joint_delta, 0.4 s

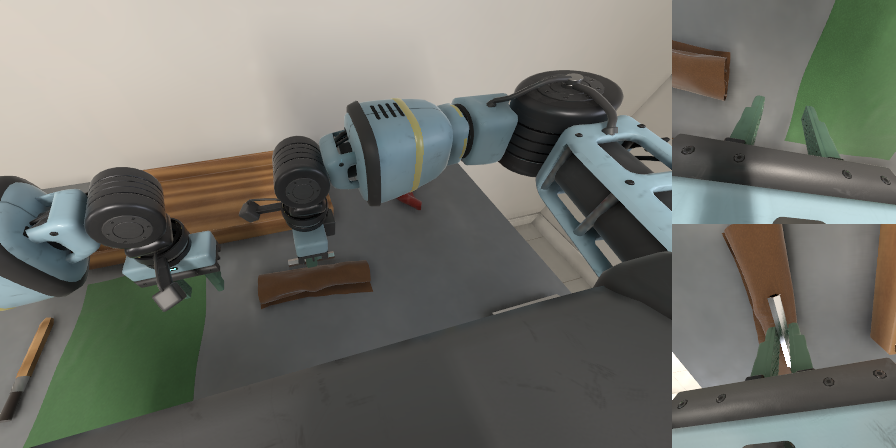R joints 113 20 -100 107 89 -80 -3, 419 -35 76, 0 1 -100, 100 -1 0, 13. L joints 100 43 -85 120 82 -92 -102, 404 163 78, -1 1 -100, -1 100 1, 45. Torso joints 452. Base. Head -14 52. Camera 160 -20 500, 60 -15 -78, -25 -97 0

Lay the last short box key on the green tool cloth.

R500499500499500500500497 L500501500500500500500500 B500535499
